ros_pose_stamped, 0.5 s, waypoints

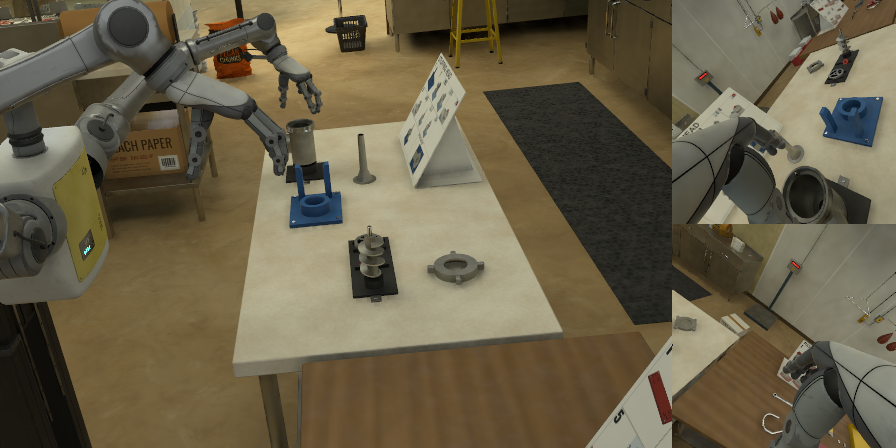R 524 -424 1390, 0 0 -100, 100 0 0, 104, tips 9 -10 133, 25 112 135, 7 113 135, -11 113 131. L 539 731 1092, 0 -1 -100, -83 55 -1, 104, tips 9 10 133, 26 -112 135, 6 -113 135, -11 -43 72. Base. Camera 694 -1438 1794, -3 89 -45, 100 -1 -10
right_pose: {position: {x: 0.5238, y: -0.4239, z: 1.3900}, orientation: {x: -0.707, y: -0.707, z: 0.001, w: 0.001}}
right_gripper: {position: 0.1037}
right_thumb: {thumb_x: 0.0088, thumb_y: -0.0099, thumb_z: 0.1331}
right_index: {index_x: 0.0249, index_y: 0.1122, index_z: 0.1349}
right_middle: {middle_x: 0.0065, middle_y: 0.1127, middle_z: 0.1353}
right_ring: {ring_x: -0.0114, ring_y: 0.1131, ring_z: 0.1313}
left_pose: {position: {x: 0.5387, y: 0.7310, z: 1.0922}, orientation: {x: 0.472, y: -0.882, z: 0.005, w: 0.000}}
left_gripper: {position: 0.1037}
left_thumb: {thumb_x: 0.0087, thumb_y: 0.0101, thumb_z: 0.1330}
left_index: {index_x: 0.0259, index_y: -0.1124, index_z: 0.1349}
left_middle: {middle_x: 0.0065, middle_y: -0.1126, middle_z: 0.1353}
left_ring: {ring_x: -0.0112, ring_y: -0.0431, ring_z: 0.0718}
base: {forward: 0.0000, left: 0.0000, turn_left: 0.000}

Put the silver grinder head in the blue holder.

right_pose: {position: {x: 0.5230, y: -0.4248, z: 1.3901}, orientation: {x: -0.707, y: -0.707, z: 0.000, w: 0.001}}
left_pose: {position: {x: 0.5386, y: 0.7322, z: 1.0807}, orientation: {x: 0.465, y: -0.885, z: 0.000, w: -0.001}}
left_thumb: {thumb_x: 0.0088, thumb_y: 0.0099, thumb_z: 0.1331}
left_ring: {ring_x: -0.0112, ring_y: -0.0431, ring_z: 0.0717}
base: {forward: 0.0000, left: -0.0001, turn_left: 0.000}
